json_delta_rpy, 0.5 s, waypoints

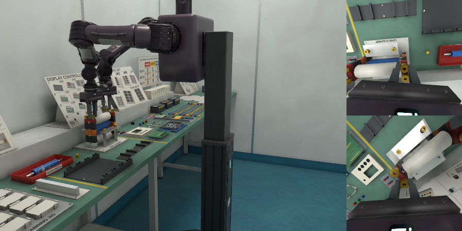R 554 -109 185, 0 0 -100, 57 82 0, 22. L 518 69 184, 0 0 -100, 17 99 0, 22. Base. Camera -420 1302 525, 37 -90 -22, -93 -38 -1

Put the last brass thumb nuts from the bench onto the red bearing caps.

{"right": {"position": {"x": 0.5, "y": -0.5, "z": -3.9}, "grip": 0.11}, "left": {"position": {"x": -0.1, "y": -0.7, "z": -4.5}, "rotation": {"roll": 0.0, "pitch": -0.1, "yaw": 0.0}, "grip": 0.11}, "base": {"forward": 0.2, "left": -0.1, "turn_left": 0.0}}
